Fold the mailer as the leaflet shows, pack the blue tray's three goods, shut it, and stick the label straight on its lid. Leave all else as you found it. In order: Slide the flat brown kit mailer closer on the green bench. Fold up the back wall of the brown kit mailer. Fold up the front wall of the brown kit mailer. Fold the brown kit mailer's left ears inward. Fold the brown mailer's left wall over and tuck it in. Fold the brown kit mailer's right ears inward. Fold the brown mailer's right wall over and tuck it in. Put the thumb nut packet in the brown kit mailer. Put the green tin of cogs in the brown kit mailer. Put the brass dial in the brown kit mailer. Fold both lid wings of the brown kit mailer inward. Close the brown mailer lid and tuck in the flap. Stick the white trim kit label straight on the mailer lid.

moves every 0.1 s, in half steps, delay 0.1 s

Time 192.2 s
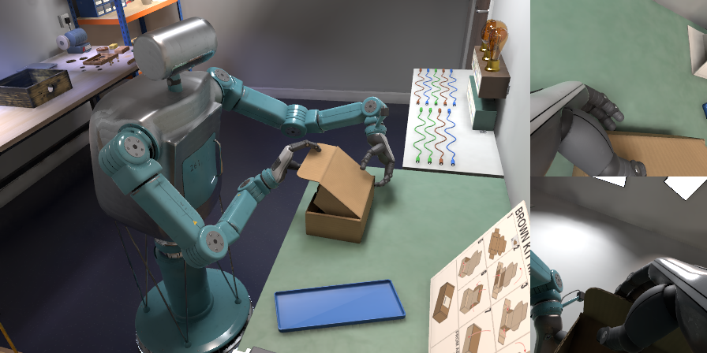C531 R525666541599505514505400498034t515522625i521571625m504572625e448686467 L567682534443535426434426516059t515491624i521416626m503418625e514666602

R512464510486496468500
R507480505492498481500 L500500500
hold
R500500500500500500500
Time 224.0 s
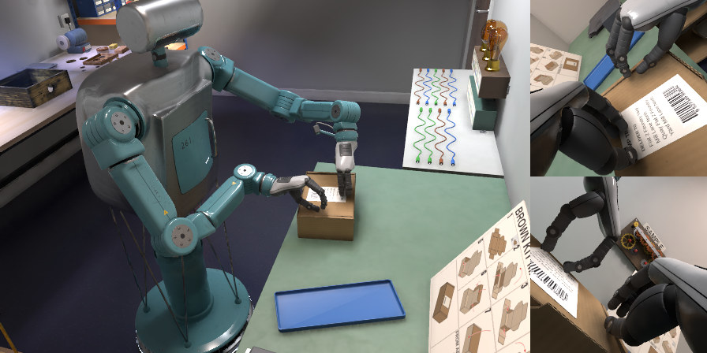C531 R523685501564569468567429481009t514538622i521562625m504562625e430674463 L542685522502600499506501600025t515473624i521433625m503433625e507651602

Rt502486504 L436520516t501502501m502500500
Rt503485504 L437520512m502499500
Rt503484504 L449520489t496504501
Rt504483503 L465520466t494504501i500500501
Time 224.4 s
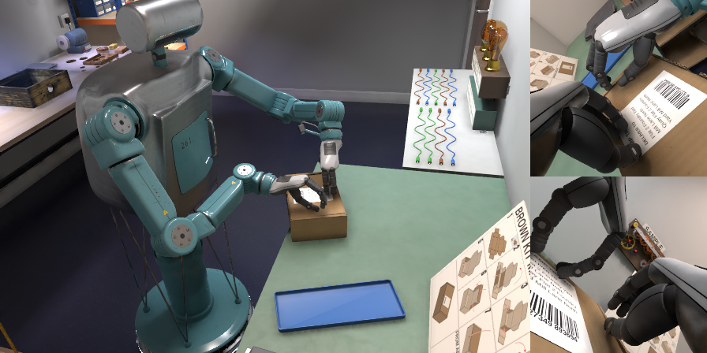C531 R523684501564569467567429481010t514537623i521562625m504562625e430674463 L530685524501600499506500600027t514475624i522432625m504433625e503655609

Rt504482503 L506520464t500501501
Rt504481503 L534520473t504493500i500501500
Rt504480504 L552520482t502487499
Rt504479504 L556520485t498485498
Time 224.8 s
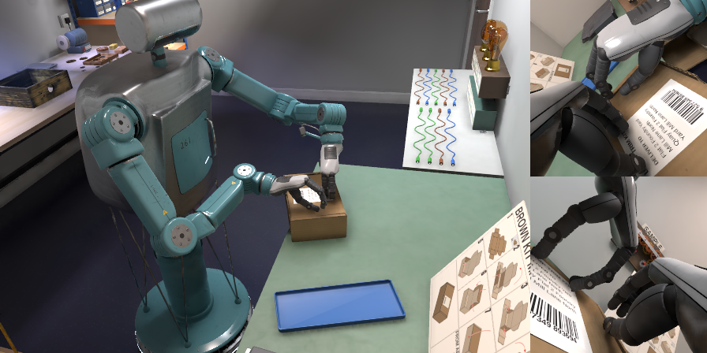C531 R523684501565569467567428481011t515536623i521562625m504562625e430674463 L533685519500600501507499600037t519485626i522433626m505433625e505654603

Rt503478504 L558520485t495485498
Rt503477503 L559518487t495489498i499498500
R502518502501500504500 L558518485t494496499i499499500
R502516502t504476503 L557514487t497502500
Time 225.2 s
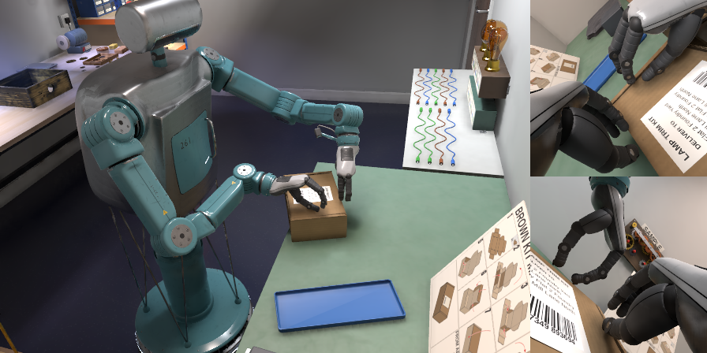C531 R523684501565569467567428481012t515535624i521562625m504562625e430674463 L544685515499600500507500600021t516469624i521435625m505433625e508650596

R502508500t504475503e506496497 L535482491t500504501
R500498500t504475503 L513460502500498498500t501503501
R500490502t504476503 L499448527500488498500
R498486498t503479502 L491446552500476500500t500501500
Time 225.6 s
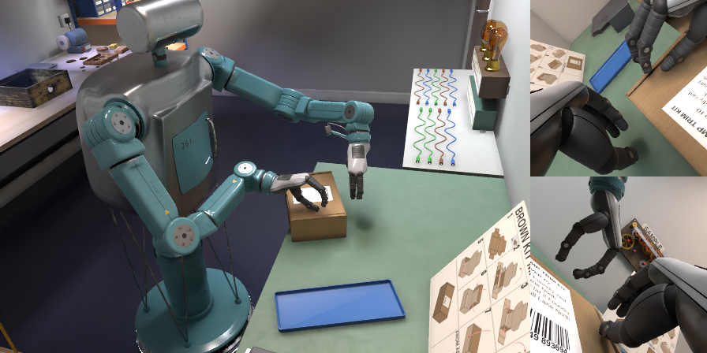C531 R524682500564570467567429481019t516528625i521562625m504562625e432674463 L550681515500600500506500600025t515473624i521433625m505433625e510646591

R492480481t502484501 L491450573500470500500
R486474460t500491500 L497460580500470500500
R484468446t498499500 L502474589500470502500
R485468440t497514499e482480446 L508484598500468502500
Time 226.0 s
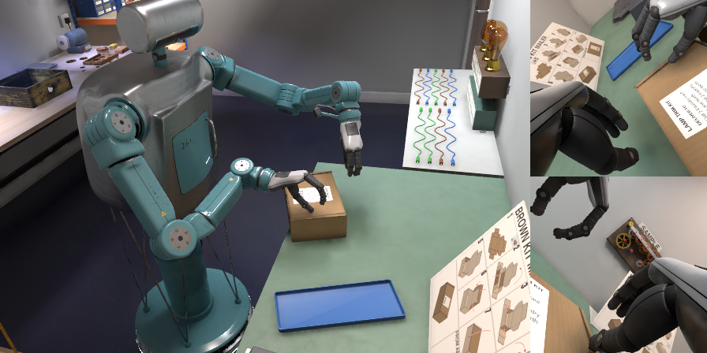C531 R522677495563570468568429481035t518512627i521562625m504562625e430673459 L549671530501600500484500599026t515474624i521433625m505433625e509647607

R485474432t497518498e476476439 L511488604500468502500
R485478421t498515498e468474437 L512488606500468500500e472488591
R485480417e464472436 L511488604500468500500
R484480424e465470441 L510490598500472500500
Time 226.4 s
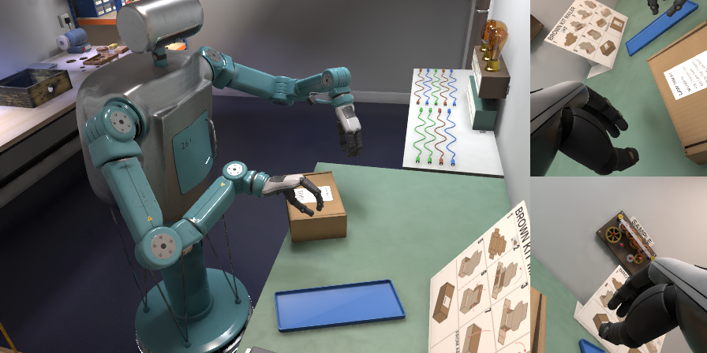C531 R519671480563570468568429481018t515529625i521562625m504562625e425668446 L551668552501600500461501592026t515474624i521433625m505433625e504646626

R491488453e477480464 L505494560500482502500
R497496482 L502498522
hold
hold
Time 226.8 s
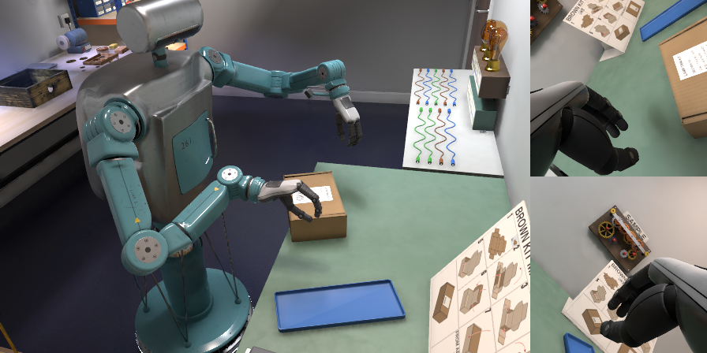C531 R517669471564570468568429481016t515531625i521562625m504562625e420664438 L552667563500600499451500587026t515474624i521433625m505433625e500644637

hold
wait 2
R498500502
hold
R498500502
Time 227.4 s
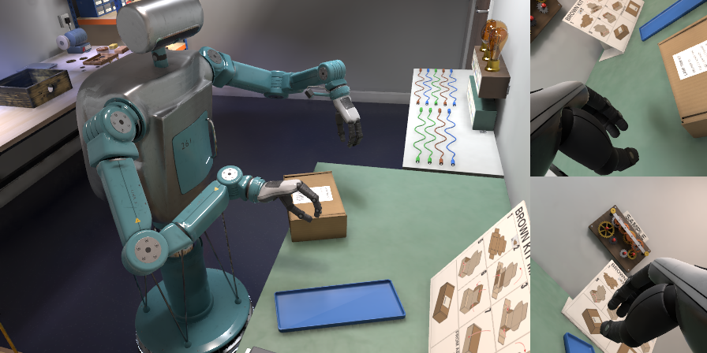C531 R516669472564570467568429481016t515531625i521562625m504562625e420664438 L552667563500600500452500587026t515474624i521433625m505433625e500644636

hold
hold
R471512528500492498500
R441524556500482498500
R429530566500478498500e451512499
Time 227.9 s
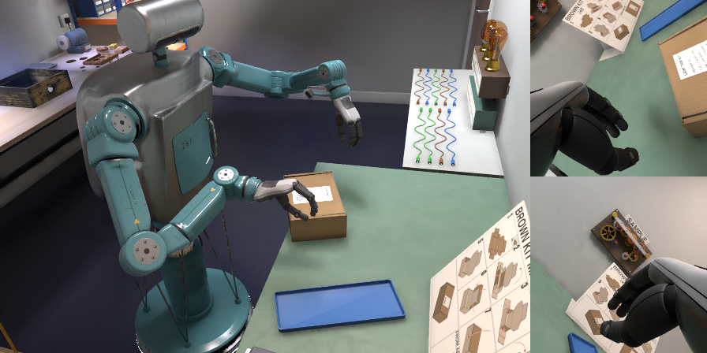C531 R512671476565570470568429483016t515531625i521562625m504562625e418665439 L553667563500600500452500587026t515474624i521433625m505433625e500644636

R431530568502476498500e455508498
R434530569502476498500e458510502
R438530573500476498500e463514509
R455534577499476496500e477516519
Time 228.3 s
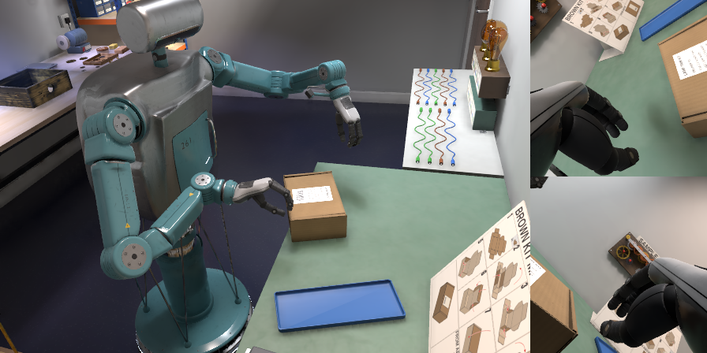C531 R498677491571568482569428495016t515531625i521562625m504562625e408667439 L552667563500600500452500588026t515474624i521433625m505433625e500644636

R471536585501474496500e492520524
R478538590502474498500e501520528
R480538589500474498500e504520530 L499502496
R485538584500474498500e510518531 L498504480500506500500
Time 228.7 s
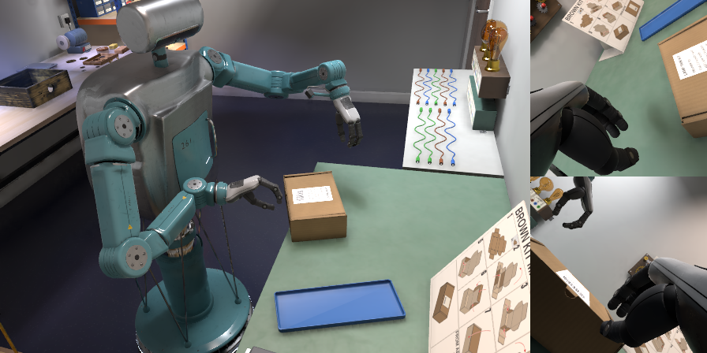C531 R492684510574567495567426508016t515531625i521562625m504562625e405671444 L553667563500600500452500587026t515474624i521433625m505433625e500644636

R492540579500476498500e514518530 L497508460500512500500
R503540571502480498500e520516531 L499508449500514500500
R511538559502484498500 L496506448500514500500
R519524535500490500500 L497508450500514500500
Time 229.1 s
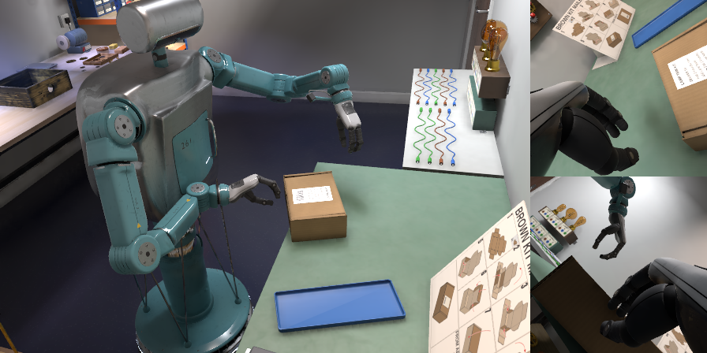C531 R491693527576565507563425518016t515531625i521562625m504562625e408675451 L552669555500600500459500591026t515474624i521433625m505433625e502645631

R527510513 L497508450500514498500
R539502503 L496508448500514498500
R549500501 L496508448500514500500
R553500502m500500501 L497508450500514500500
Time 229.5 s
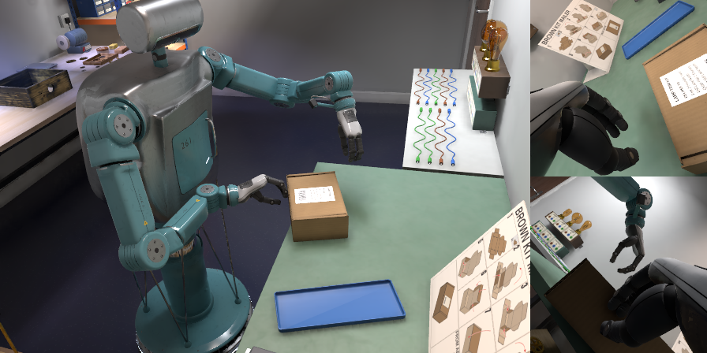C531 R498695530575565509563425520016t515531625i521562625m504562625e413676454 L551670544500600500469500595026t515474624i521433625m505433625e505647622

R553500502e538494509 L497508450500516500500
R551498503 L495508450500516500500
R549500503m500501500 L494508448500514500500
R539500501 L496508448500514500500
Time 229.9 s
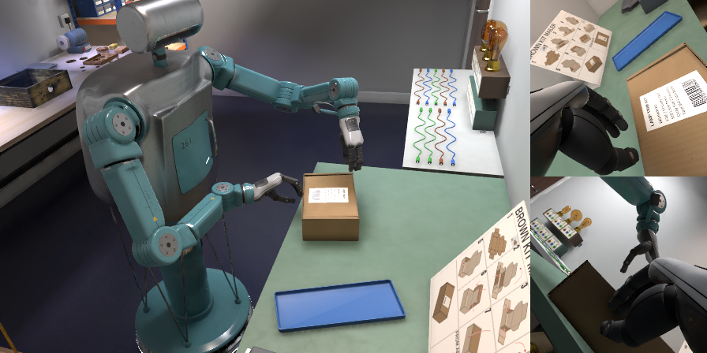C531 R510695531575565509563425520016t515531625i521562625m504562625e422675458 L550672532500600500481500598026t515474624i521433625m505433625e509647610

R525500501 L497506454498512500500
R512500500 L499504472498508500500
L500502490
R500500500 L500500498500500498500
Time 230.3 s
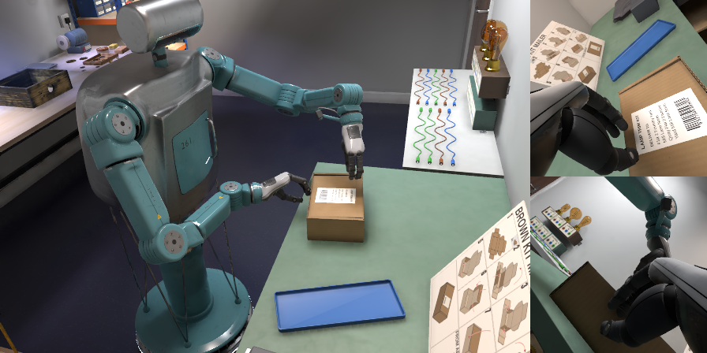C531 R514695531575565509563425520016t515531625i521562625m504562625e424675459 L550673525499600500487500599026t515474624i521433625m505433625e510646604

hold
Rm499501501
L499510496500502500500
L499528486500508500500
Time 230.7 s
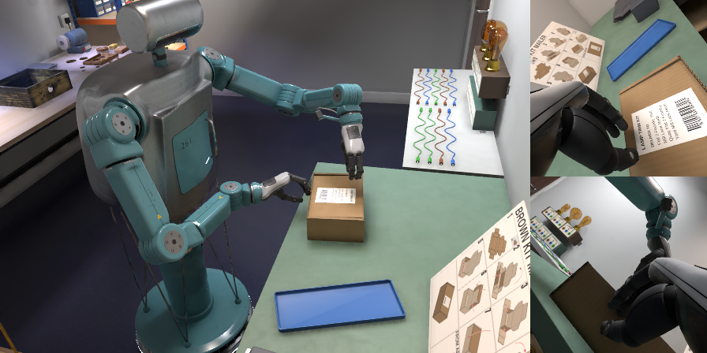C531 R514695531575565509563425520016t515531625i521562625m504562626e424675459 L549674525500600500487500599026t515474624i521433625m505433625e509647604

Rm500501500 L500540476500512500500
L499544474500512500500
L500542480500510500500
L500540492
